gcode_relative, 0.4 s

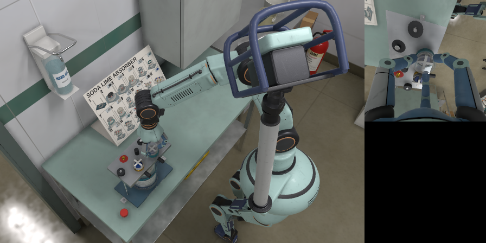R 321 334 252, 0 0 -100, -96 28 0, 41, tips 0 -27 145, 23 13 146, -26 17 146. Base. Camera -167 767 1283, 37 -47 -80, -78 -62 0

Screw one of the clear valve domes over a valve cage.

G91 G1 X-1.4 Y1.3 Z-0.6 A0.1 B-0.1 C-46.8 S25.8
